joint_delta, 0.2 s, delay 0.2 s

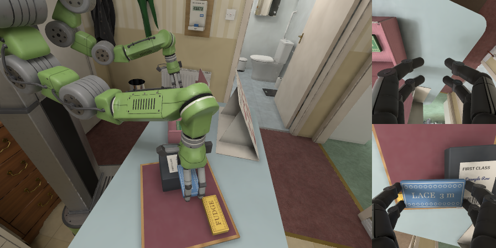R joints 25 -6 70 43 49 -134 -71, 493 -390 123, 1 -1 -100, -10 100 -1, 105, tips 18 -62 148, 18 59 147, -18 59 147, -18 -62 146. L joints 4 -36 86 59 39 -115 -56, 499 220 139, 26 0 -96, 0 100 0, 34, tips 18 25 146, 18 -25 146, -18 -25 147, -18 25 147. Torso joints 747. Base. Camera 427 -687 553, 12 79 -61, 99 -10 6

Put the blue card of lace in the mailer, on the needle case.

R351401585509501503666485t500512502i500480502m500477502r500526502 L500500500500500500499500t500500500i500500500m500500500r500500500 B500500500
